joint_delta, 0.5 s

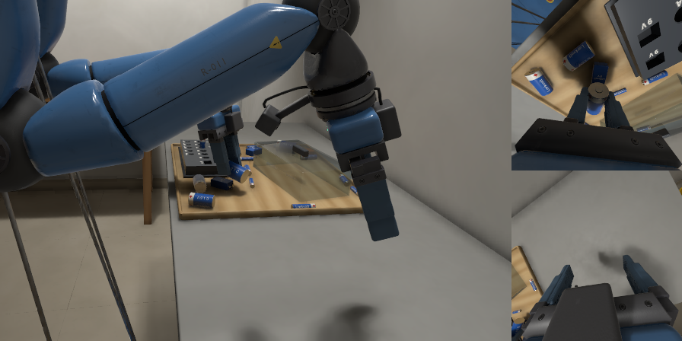R joints 1 -5 125 0 -96 18, 472 -221 938, 42 -1 -91, -29 -95 -12, 94. L joints 2 -18 121 5 -90 -46, 375 207 842, 24 -7 -97, 69 71 12, 32. Torso joints 713. Base. Camera 224 -621 1121, 23 92 -32, 97 -22 7

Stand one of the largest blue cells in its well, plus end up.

L508615435178319253469 B500500500
